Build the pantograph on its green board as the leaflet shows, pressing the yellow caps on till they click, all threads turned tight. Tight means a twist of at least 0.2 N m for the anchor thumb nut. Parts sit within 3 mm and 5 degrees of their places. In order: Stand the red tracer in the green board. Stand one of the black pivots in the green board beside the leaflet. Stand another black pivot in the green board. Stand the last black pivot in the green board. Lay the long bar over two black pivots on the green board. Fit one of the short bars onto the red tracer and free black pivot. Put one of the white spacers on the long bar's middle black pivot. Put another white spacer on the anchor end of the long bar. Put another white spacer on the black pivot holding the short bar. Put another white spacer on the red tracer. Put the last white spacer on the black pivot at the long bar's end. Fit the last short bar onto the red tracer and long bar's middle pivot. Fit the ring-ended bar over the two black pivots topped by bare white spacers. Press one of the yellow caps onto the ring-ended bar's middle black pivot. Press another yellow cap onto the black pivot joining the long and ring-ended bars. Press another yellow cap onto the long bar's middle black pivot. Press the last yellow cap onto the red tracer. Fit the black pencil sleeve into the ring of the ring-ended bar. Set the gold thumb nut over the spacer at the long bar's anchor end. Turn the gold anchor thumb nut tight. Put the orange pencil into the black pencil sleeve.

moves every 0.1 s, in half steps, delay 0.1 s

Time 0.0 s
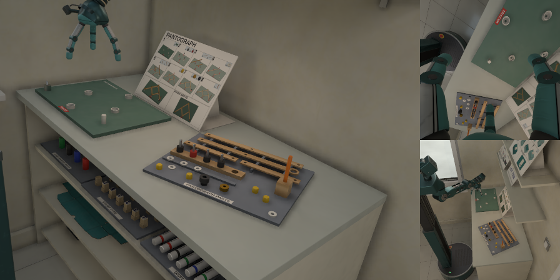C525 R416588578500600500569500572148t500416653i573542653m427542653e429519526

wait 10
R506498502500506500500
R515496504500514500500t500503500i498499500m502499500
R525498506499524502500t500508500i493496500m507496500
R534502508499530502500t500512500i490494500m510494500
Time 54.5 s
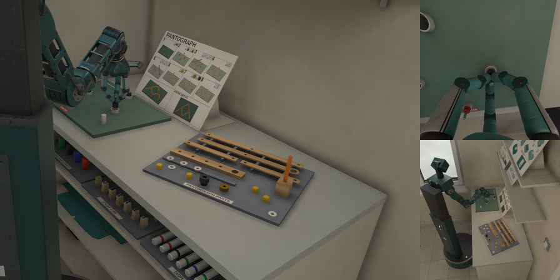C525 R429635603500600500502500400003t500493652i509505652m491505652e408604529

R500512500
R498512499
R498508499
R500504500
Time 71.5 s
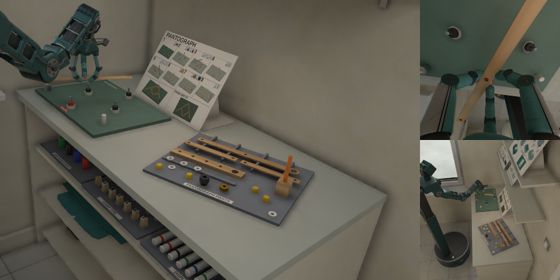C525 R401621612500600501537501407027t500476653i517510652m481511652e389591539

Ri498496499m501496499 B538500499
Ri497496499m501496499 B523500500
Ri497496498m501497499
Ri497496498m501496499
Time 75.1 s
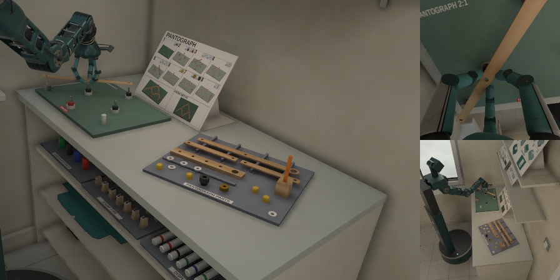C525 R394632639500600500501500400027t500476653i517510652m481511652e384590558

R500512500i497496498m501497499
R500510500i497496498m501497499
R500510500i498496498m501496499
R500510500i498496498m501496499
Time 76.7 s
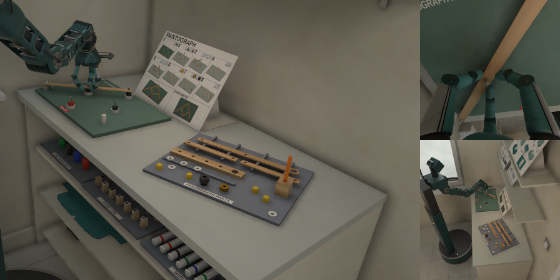C525 R394640639500600500501500400027t500476653i517510652m481511651e384591557

Ri497496498m501496499
Ri497496498m501496499
Rt500506498i498496499m501497500
Rt500503499i499498500m500499500
Rt500499500i501500500
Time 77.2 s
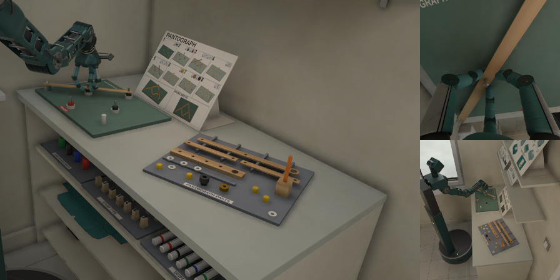C525 R394640639500600500501500400028t500476653i517510652m481511652e384591557

Rt500499500m499501500
Rt500499500i502501500m498501500
Rt500498500i502501500m497502500
Rt500496500i504502500m496502500
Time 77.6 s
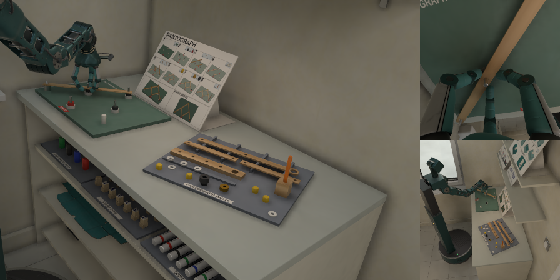C525 R394640639500600500501500400032t500473653i519511653m479512652e384591557

Rt500495499i507504500m495503500
Rt500498499
hold
Rm499501501
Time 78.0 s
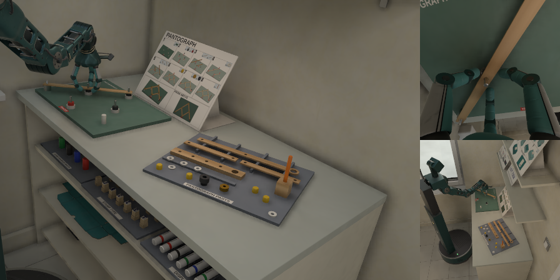C525 R394640639500600500501500400042t500469652i525514653m475515652e384591557

R500488500
R500470500i501501500
R505458496
R513452490
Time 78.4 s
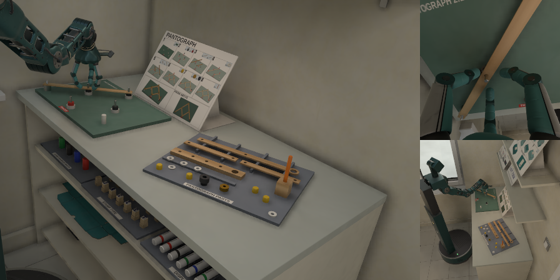C525 R394636639500600500501500400044t500470652i526515653m474515653e384591557

R534452475
R558456456500502500500
R576466442500504500500
R584476438499504502500
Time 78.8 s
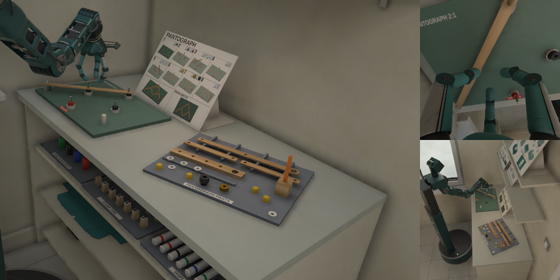C525 R406626630500600501500501400044t500470652i527515653m474515653e390594553

R585482436499504502500
R584486438500504500500
R584490435498504499500
R584492435498506499500
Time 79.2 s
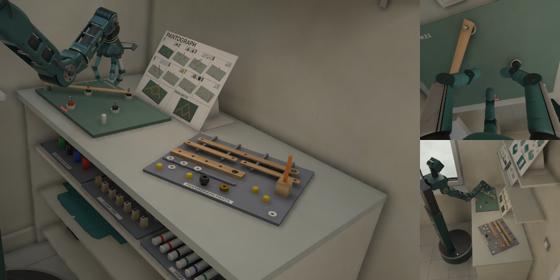C525 R422623618500600501497501400044t500470652i527515653m474515653e397596548

R584492435500508500500
R583494432499508502500
R583498432497508500500
R582498434498508499500
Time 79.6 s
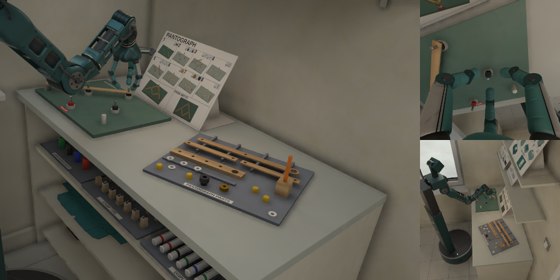C525 R440621603499600501492501400044t500470652i527515653m474515653e406598541

R580498433500510500500
R580500430500512500500
R580500430498512499500
R580500430498512499500
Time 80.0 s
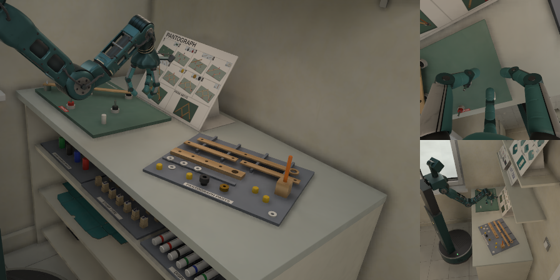C525 R460621586500600501483501402044t500470652i527515653m474515653e416599531

R582500431500514500500
R582502431500514500500
R580504430500514500500
R580504430498514499500
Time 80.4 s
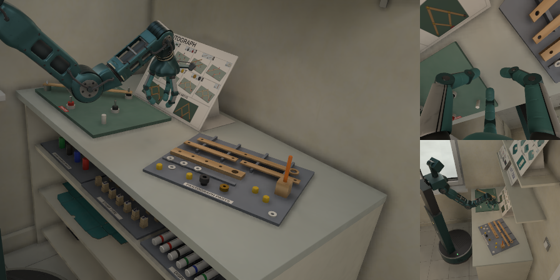C525 R478622571499600501472501404044t500470652i527515653m474515653e424596524

R580504430498512499500
R579508432500512500500
R579510432500512500500
R580512430498514499500
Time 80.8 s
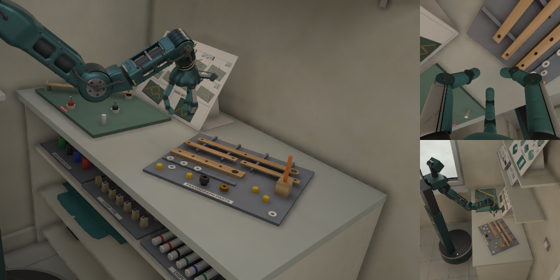C525 R493623558499600501465500406044t500470652i527515653m474515653e431593518

R579516432500514497500
R578520433500512497500
R569526442501510498500
R556532452500508500500
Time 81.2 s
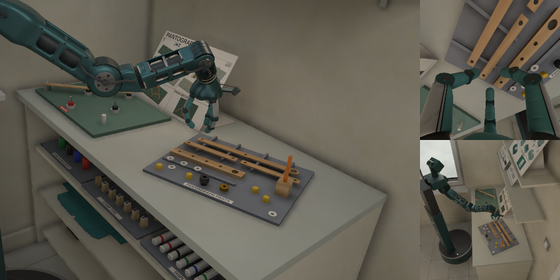C525 R511627543499600500456500410044t500470652i527515653m474515653e440585511

R537530468498506499500
R519524484500504497500
R506518495
R503512500
